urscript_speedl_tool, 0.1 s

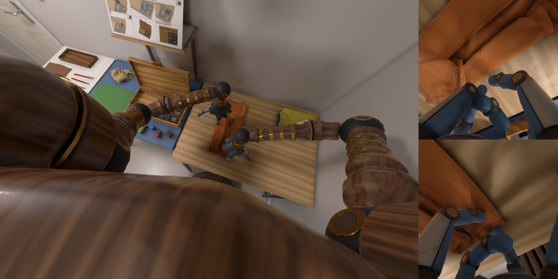R 132 908 256, -9 100 -1, -32 -4 -95, 29, tips 0 -24 176, 140 0 161, 0 25 179, 26 0 113. L 67 831 469, 1 100 0, -16 0 -99, 11, tips 0 14 176, -26 0 114, 0 -17 179, -141 0 161. Base. Head 18 69. Camera 933, 0 93 36, 100 0 0

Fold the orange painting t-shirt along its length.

speedl(in_tool([-0.001, 0.001, 0.011, 0.00, 0.00, 0.00]), a=5) # right
rq_move(217) # right
set_thumb([0.000, 0.000, 0.000]) # right
set_index([0.000, 0.000, 0.000]) # right
set_middle([0.000, 0.000, 0.000]) # right
set_ring([0.000, 0.000, 0.000]) # right
speedl(in_tool([0.000, 0.000, 0.000, 0.00, 0.00, 0.00]), a=5) # left
rq_move(240) # left
set_thumb([0.000, 0.000, 0.000]) # left
set_index([0.000, 0.000, 0.000]) # left
set_middle([0.000, 0.000, 0.000]) # left
set_ring([0.000, 0.000, 0.000]) # left
set_base([0.000, 0.000, 0.00])
set_head([0.00, 0.00])
